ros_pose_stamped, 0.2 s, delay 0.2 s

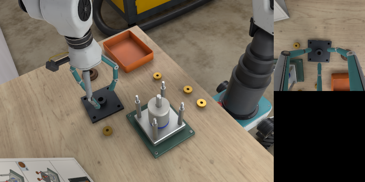R 672 -65 51, 0 0 -100, -49 -87 0, 67, tips 0 -40 199, 34 20 199, -34 20 199. Camera 750 373 594, -26 -56 -79, -86 51 -8
pose: {position: {x: 0.6720, y: -0.0648, z: 0.0507}, orientation: {x: 0.968, y: -0.251, z: 0.001, w: 0.001}}
gripper: {position: 0.0669}
thumb: {thumb_x: 0.0000, thumb_y: -0.0397, thumb_z: 0.1991}
index: {index_x: 0.0345, index_y: 0.0201, index_z: 0.1991}
middle: {middle_x: -0.0344, middle_y: 0.0202, middle_z: 0.1991}

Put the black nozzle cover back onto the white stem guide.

pose: {position: {x: 0.6711, y: -0.0648, z: 0.0296}, orientation: {x: 0.960, y: -0.279, z: -0.001, w: 0.001}}
gripper: {position: 0.0562}
thumb: {thumb_x: 0.0000, thumb_y: -0.0317, thumb_z: 0.1991}
index: {index_x: 0.0275, index_y: 0.0161, index_z: 0.1991}
middle: {middle_x: -0.0274, middle_y: 0.0162, middle_z: 0.1990}
